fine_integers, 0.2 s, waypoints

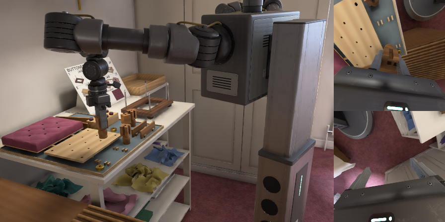R 428 -400 253, 0 0 -100, 100 -1 0, 110. L 443 379 165, 0 0 -100, -97 24 0, 36. Base. Camera -472 964 575, 66 -68 -33, -72 -69 -3
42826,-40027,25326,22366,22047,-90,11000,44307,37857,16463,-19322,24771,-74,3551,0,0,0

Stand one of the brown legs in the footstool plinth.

42855,-40010,25323,22367,22046,-92,11000,44327,37855,17549,-19342,24793,-25,2560,0,0,0
